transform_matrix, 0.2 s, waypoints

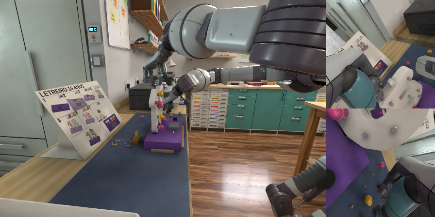R 799 -230 67, 9 -59 -81, 99 14 1, 15, tips 21 33 153, 23 83 155, 9 54 93. L 819 -24 249, 1 0 -100, -91 42 -1, 0, tips 30 -54 100, 26 -60 154, 8 -55 93. Base. Camera 683 716 354, 12 -96 -27, -99 -13 0
right matrix: -0.106 0.990 0.092 0.799 0.799 0.140 -0.585 -0.230 -0.592 0.012 -0.805 0.067; gripper: 0.015; thumb: 0.021 0.033 0.153; index: 0.023 0.083 0.155; middle: 0.009 0.054 0.093
left matrix: -0.421 -0.907 0.009 0.819 -0.907 0.421 0.000 -0.024 -0.003 -0.008 -1.000 0.249; gripper: 0.000; thumb: 0.030 -0.054 0.100; index: 0.026 -0.060 0.154; middle: 0.008 -0.055 0.093
base: 0.000 0.000 0.000

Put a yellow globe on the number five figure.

right matrix: -0.116 0.988 0.100 0.799 0.797 0.153 -0.584 -0.229 -0.592 0.012 -0.806 0.054
left matrix: -0.421 -0.907 0.009 0.819 -0.907 0.421 -0.001 -0.024 -0.003 -0.008 -1.000 0.249; thumb: 0.030 -0.055 0.100; index: 0.026 -0.059 0.153
